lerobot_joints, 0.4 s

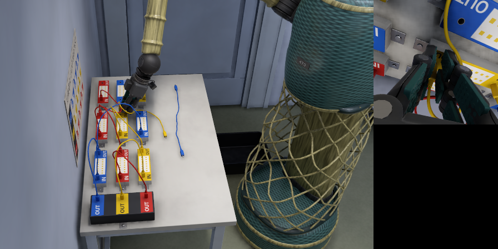R joints 128 37 13 112 -116 -32 105, 747 -396 56, 40 -16 -90, 38 92 1, 11. Torso joints 714. Camera 1385 810 1219, -46 -58 -68, -81 59 4
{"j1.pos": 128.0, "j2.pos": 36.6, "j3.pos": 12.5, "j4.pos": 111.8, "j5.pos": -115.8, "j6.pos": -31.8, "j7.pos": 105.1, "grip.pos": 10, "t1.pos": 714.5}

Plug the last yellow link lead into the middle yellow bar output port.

{"j1.pos": 126.5, "j2.pos": 36.4, "j3.pos": 12.8, "j4.pos": 111.2, "j5.pos": -116.2, "j6.pos": -31.7, "j7.pos": 105.5, "grip.pos": 0, "t1.pos": 714.0}
